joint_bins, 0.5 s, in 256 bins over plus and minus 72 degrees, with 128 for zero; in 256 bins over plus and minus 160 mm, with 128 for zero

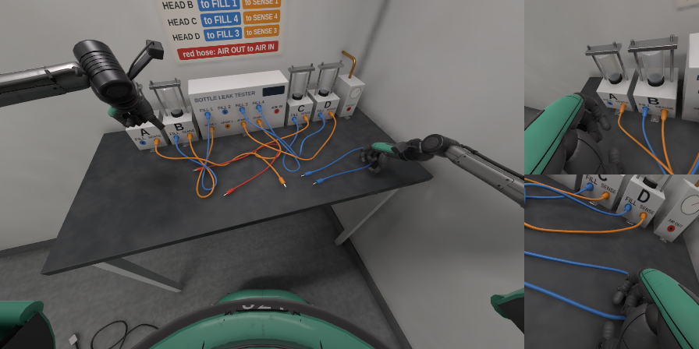R joints 42 63 -49 76 91 -42 -11, 551 -381 849, -4 22 -97, 98 21 1, 14, tips 17 26 106, 17 67 108, 7 44 74, -10 41 65, -22 39 59. L joints 107 65 -103 114 54 -83 112, 531 298 1048, 22 -15 -96, -58 -82 0, 14, tips 17 -27 106, 17 -67 107, 7 -44 74, -10 -40 66, -21 -39 60. Torso joints 300. Base. Head 0 47. Camera 109 0 1350, 63 0 -78, 0 -100 0

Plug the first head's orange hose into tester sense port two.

130 131 130 131 128 124 130 36 128 129 128 128 128 128 128 128 128 128 127 129 128 128 128 128 128 128 128 128 128 128 37 128 128 128 128 128 128 128 128 128 128 128 128 128 128 128 128 128 128 128 128 128
